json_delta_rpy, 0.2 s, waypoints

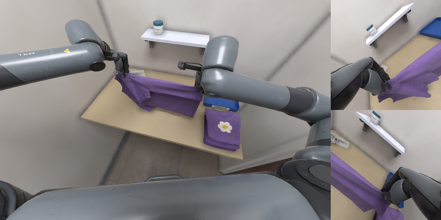R 477 -172 287, -1 0 -100, 94 -33 -1, 0, tips 15 39 124, 24 51 125, 6 53 126, -13 48 121. L 592 159 286, 0 0 -100, -94 33 0, 0, tips 15 -37 124, 24 -53 125, 6 -53 126, -13 -48 121. Base. Head -4 55. Camera 122 -5 629, 57 -4 -82, -7 -100 0

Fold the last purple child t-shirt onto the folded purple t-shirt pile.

{"right": {"position": {"x": -6.5, "y": 1.9, "z": 45.2}, "rotation": {"roll": 0.6, "pitch": -0.5, "yaw": -1.8}, "thumb": {"thumb_x": 7.8, "thumb_y": 41.5, "thumb_z": -23.5}, "index": {"index_x": -2.1, "index_y": -25.1, "index_z": -12.5}, "middle": {"middle_x": 0.0, "middle_y": -13.4, "middle_z": -7.4}, "ring": {"ring_x": -0.6, "ring_y": 0.5, "ring_z": -0.1}}, "left": {"position": {"x": -7.3, "y": 1.9, "z": 45.2}, "rotation": {"roll": -0.2, "pitch": 0.3, "yaw": -2.2}, "thumb": {"thumb_x": 7.5, "thumb_y": -44.2, "thumb_z": -24.7}, "index": {"index_x": -2.0, "index_y": 25.5, "index_z": -13.0}, "middle": {"middle_x": 0.0, "middle_y": 15.3, "middle_z": -8.3}, "ring": {"ring_x": -0.4, "ring_y": 0.3, "ring_z": -0.1}}, "base": {"forward": 0.2, "left": 0.0, "turn_left": 0.0}}
